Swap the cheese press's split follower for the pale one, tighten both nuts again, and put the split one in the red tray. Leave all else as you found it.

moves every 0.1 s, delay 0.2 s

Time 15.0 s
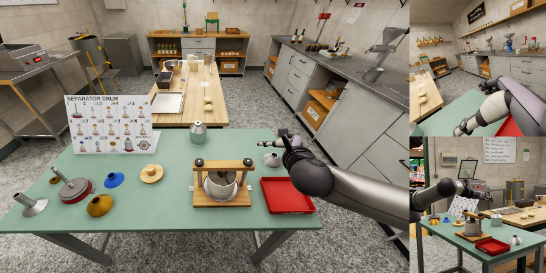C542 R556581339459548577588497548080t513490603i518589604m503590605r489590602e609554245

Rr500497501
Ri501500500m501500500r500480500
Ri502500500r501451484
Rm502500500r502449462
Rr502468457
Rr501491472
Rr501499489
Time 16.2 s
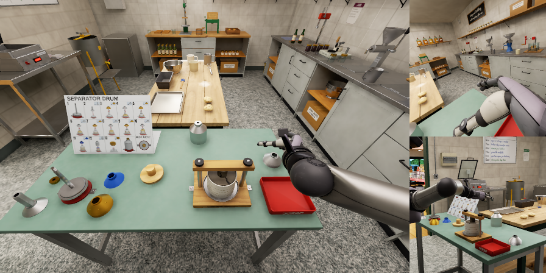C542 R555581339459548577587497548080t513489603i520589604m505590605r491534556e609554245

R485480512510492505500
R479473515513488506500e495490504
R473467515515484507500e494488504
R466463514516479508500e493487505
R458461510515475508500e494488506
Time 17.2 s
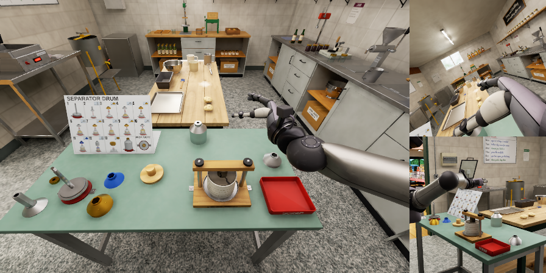C542 R524553344414513549548487587080t513489603i520589604m505590605r491534555e604545251

R450502475492463487500
R458514474487466481500e484483513
R469525475483471476500e483484514
R483533480480478470500e482484514
R497538486479487465500e480484514
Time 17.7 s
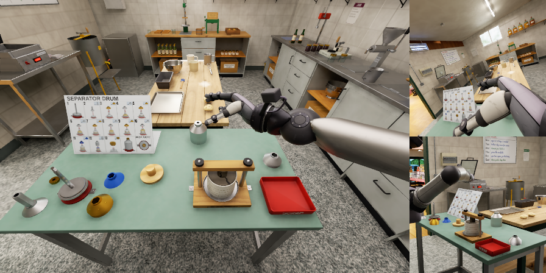C542 R502554331406534495493496600080t513489603i520589604m505590605r491534555e598539257

R510537493479495462500e479484514
R521535501481504460500e479485514
R531528507483511459500e479487514
R538521513487518460500e479488514
R543511516491523462500e479489513
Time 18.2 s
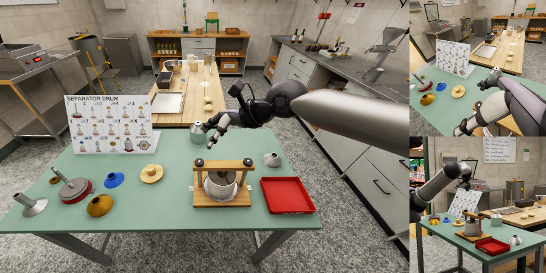C542 R507571327438574472495532595080t513489603i520589604m506590605r491534555e590534264

R544502517496526465500e480490512
R543495517499528468500e481492511
R540489516502528472500e482493510
R536485514505527475500e483494509
R531483511506525479500e485494508
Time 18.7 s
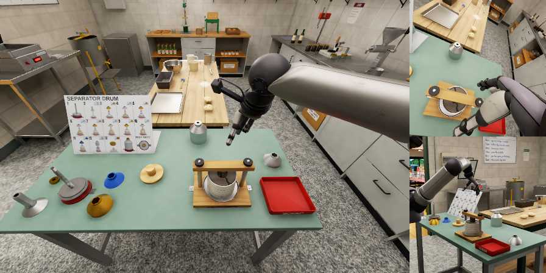C542 R529572335477596485553525581080t513489603i520589604m506590605r491534555e583531270

R526483508507523482500e487495506
R521485506506519486500e489496505
R516488504506515490500e491497504
R512491503504510493500e493497502
R507495502502506496500e495497501
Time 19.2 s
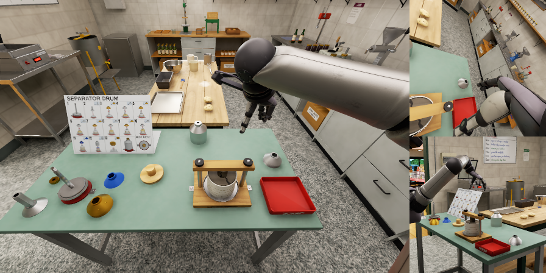C542 R538565338496600498577504563080t513489603i520589604m506590605r491534555e578530273

hold
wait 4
R502502502
hold
R503502503
R502502502
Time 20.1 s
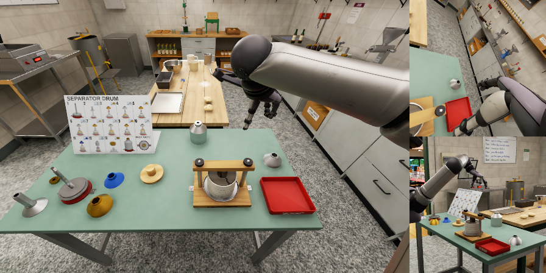C542 R540564338500600500581500559080t513489603i520589604m506590605r491534555e577530273

hold
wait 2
R501504501e498501499
R501511501e498508499
R502520502e499517499
R502528502e499522499
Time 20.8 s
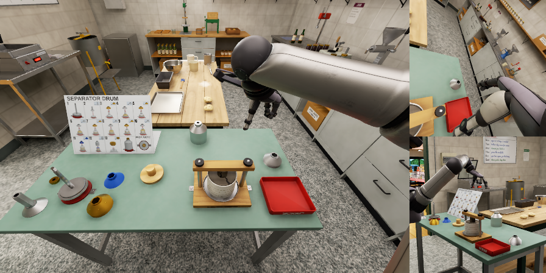C542 R540564338500600500581500559080t513489603i520589604m506590605r491534555e577530273

R502532502e499524499
R501530501e499524499
R501527501e499524499
R501522501e498523499
R501515501e497517498
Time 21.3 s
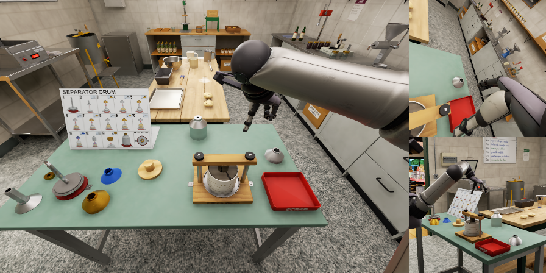C542 R540565338500600500581500559080t513489603i520589604m506590605r491534555e578531273

hold
hold
hold
hold
R502502502
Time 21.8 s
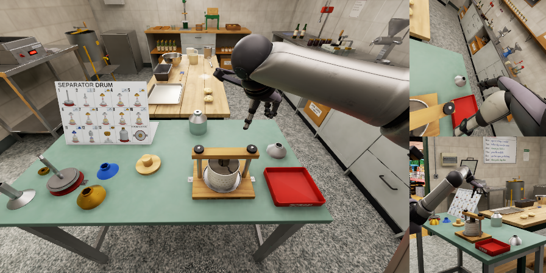C542 R540564338500600500581500559080t513489603i520589604m506590605r491534555e577530273

Rt500501501i500497501m500498500
R502506502t500510501i500487501m500490500
R502513502t500513501i500486501m500488500e498494495
R504526502t500512501i500489500m500488500
R505538503501500500500i500497500m500494500
R506548503t500503499i500497500m500495500
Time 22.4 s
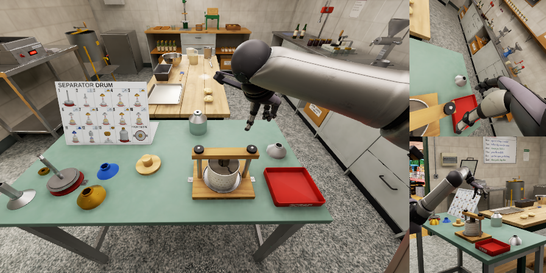C542 R541569338500600500581500559060t513503607i520574606m505577605r491534555e577530273

R506552504t500503498m500496500
R504548503t500503500i500495499m500494499e505512508
R503541502t500498500i501500500m500499500e504512508
R502531502t500510500i500496500m500495500
R502521501t500501499i500501500m500501500
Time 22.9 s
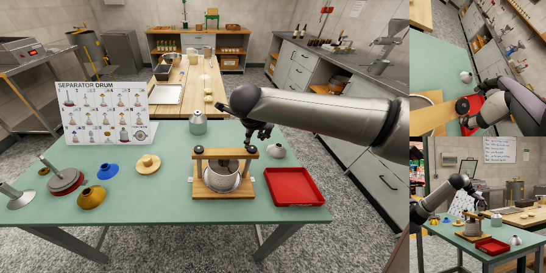C542 R542588339500600500581500559052t513506605i520570605m505571605r491534555e581535275

R501512501m500501500
Rt500497500
hold
hold
hold
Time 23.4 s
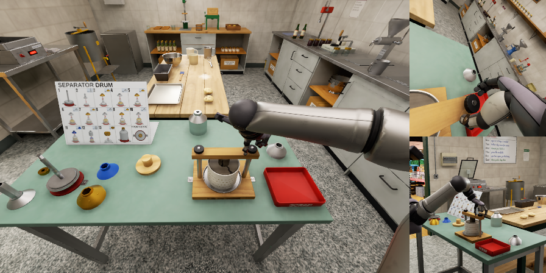C542 R542593339500600501581500559051t513507605i520571605m505571605r491534555e581536276

Rt500505500i500495500m500495500
hold
Ri500495500m500495500
Rt500504500i500495500m500495500
Rt500504500i500495500m500495500
Rt500504500i500495500m500495500
Rt500504500i500495500m500495500
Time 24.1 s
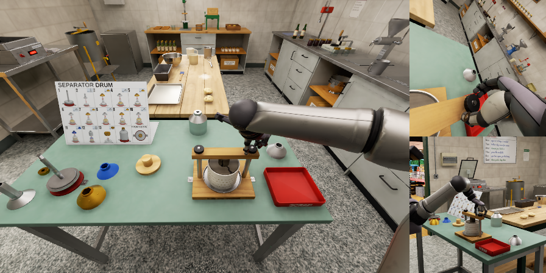C542 R542593339500600501581500559037t513514605i520564605m505564605r491534555e581536276

Rt500504500i500495500m500495500
Rt500500499i500496500m500495500
Ri500495500m500498500
Rt500509498i500497499m500496498
Rt502524494i499492497m499491496r500500498
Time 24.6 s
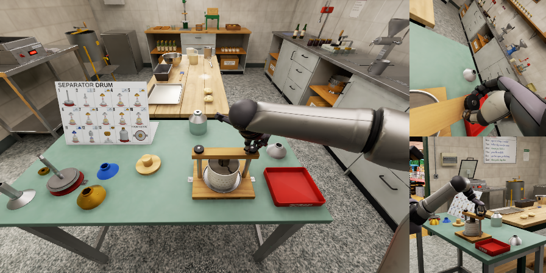C542 R542593339500600501581500559029t513516604i520557605m505558605r491534555e581536276

Rt503535488i498486495m499486494
Rt503535487i498485495m499485494r500500497
R502501502500493500500i498484495m500484494
R502501501500473500500r500500498
R502500501499452500500m500484493r500500498e535513477
R502500501499439500500r500500498
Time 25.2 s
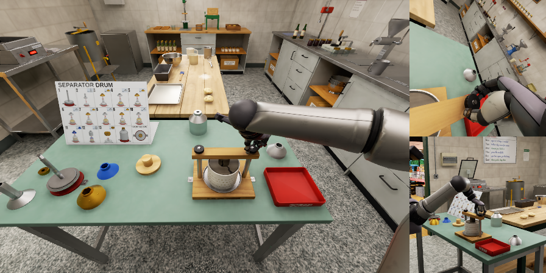C542 R542593339500600500578500563025t513519604i520556605m504557605r492534552e583537275

R502500501500434500500
R502500501501433500500i497483494r500501498e538532474
R502500501501439501500
R502500501501460501500
R502500501501481501500r500501498
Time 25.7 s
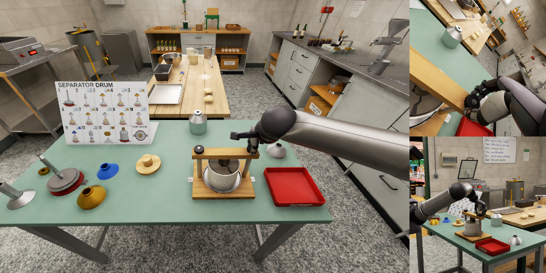C542 R542593339500600499497501600025t514519604i521557605m504557605r491534549e600549264

hold
hold
R502500501500500500500
Rt500523493i498488497m501490496r500501500
Rt500505499i500497499m500497499r500500501
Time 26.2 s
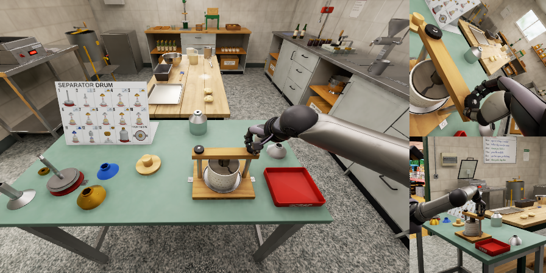C542 R542593339500600500472500596025t514519604i520557605m504557605r491536547e602551263

Rt500499500i500501500m500501500r500499500
Rt500498500i500502500m499502500r500499500
Rt500497500i500503500m500503500
Rt499495500i500505500m500505500r500500501
Rt499488500i499514500m501513500r500499504
Rt499490500i499511500r500499505
Rm501508500r500499505
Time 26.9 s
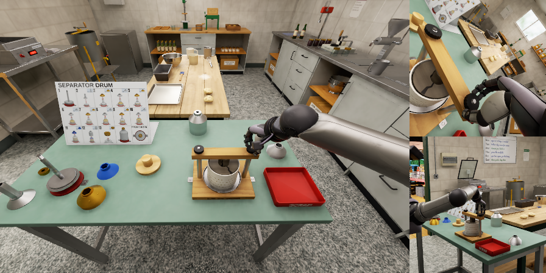C542 R542592339500600501472499596040t514512605i521566606m504565605r492535549e602551263

Rt499498500r500500504
Rm501501500r500500503
hold
hold
hold
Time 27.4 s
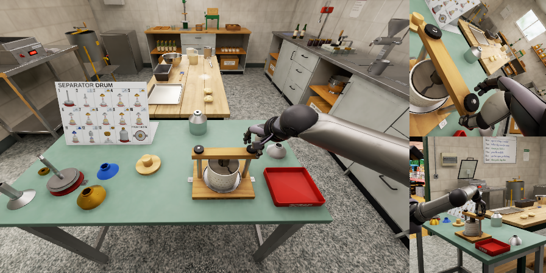C542 R542592339500600501472500596054t513506605i520573605m505573605r492534555e602551263

R503502495
R502502489
R494501483499500500500
R485501480
R488501477
R498501475m500495500
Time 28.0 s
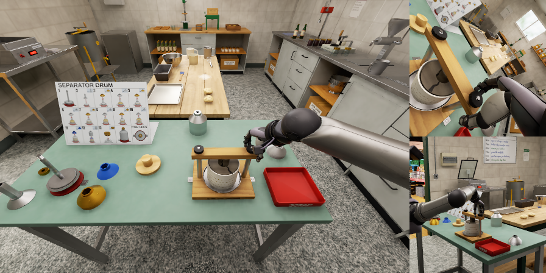C542 R540593334500600500472500596056t513506605i520573605m505577605r492534555e603551261

R516501480m500493500
R530501489m499490500
R537502503m497489499
R537502517m493491499
R524504528
